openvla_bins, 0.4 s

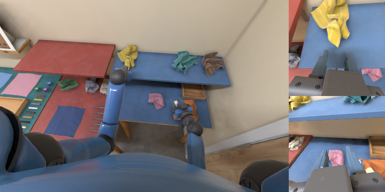R 193 28 765, -23 -60 76, 97 -21 13, 45. L -114 -154 783, 3 -30 95, 96 29 6, 43. Base. Camera 1754, 0 -52 -86

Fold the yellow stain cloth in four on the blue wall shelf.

128 128 128 128 128 128 121 130 101 138 168 125 140 116 128 128 128
